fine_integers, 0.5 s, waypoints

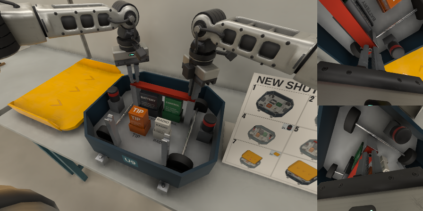R 504 46 171, -1 0 -100, -74 -67 0, 9. L 515 269 172, 1 0 -100, -61 79 -1, 10. Base. Head 20 45. Camera 116 28 487, 67 24 -71, 34 -94 0
50400,4624,17081,-28709,12748,91,949,51472,26910,17219,-10119,29703,-89,961,0,0,0,3490,7842

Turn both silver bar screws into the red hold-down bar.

50454,4550,17075,-19674,24510,-31,42,51468,26924,17216,4593,31050,-82,50,2,1,2,3482,7842
